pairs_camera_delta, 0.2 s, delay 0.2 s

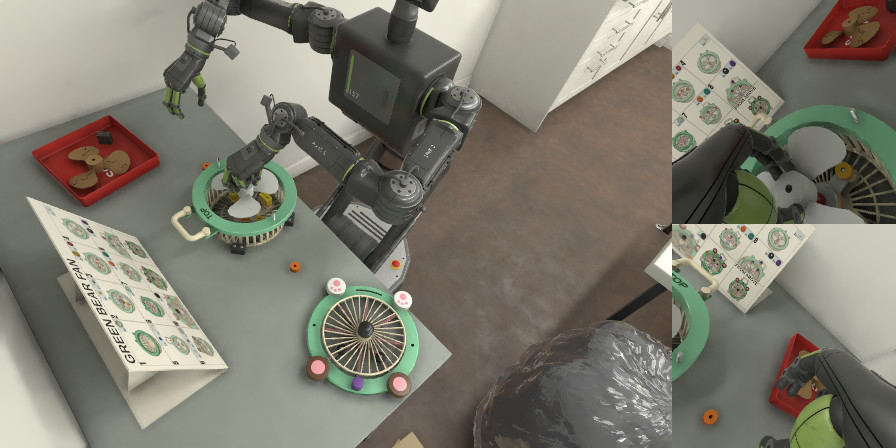R -379 -303 1143, -11 59 80, -68 54 -49, 50, tips 15 14 124, 23 79 125, 7 80 125, -10 40 65, -21 39 59. L -226 -101 1092, -12 59 80, 91 -26 33, 31, tips 15 -23 124, 24 -68 125, 6 -68 125, -10 -43 56, -22 -42 51. Base. Camera 962, 12 -60 -79

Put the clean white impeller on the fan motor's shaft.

R: position x=+0 y=+0 z=+0 grip=-1 thumb thumb_x=+0 thumb_y=-1 thumb_z=+0 index index_x=+0 index_y=+1 index_z=+0 ring ring_x=+0 ring_y=+0 ring_z=+0 little little_x=+1 little_y=+0 little_z=-1 | L: position x=-1 y=+5 z=+7 rotation rx=+0.0 ry=-0.1 rz=+0.0 grip=-15 thumb thumb_x=+1 thumb_y=-21 thumb_z=-6 index index_x=-2 index_y=+11 index_z=-3 middle middle_x=+0 middle_y=+11 middle_z=-4 ring ring_x=+0 ring_y=+0 ring_z=+0 little little_x=+0 little_y=+0 little_z=+0 | base forward=+0 left=+0 turn_left=+0.0
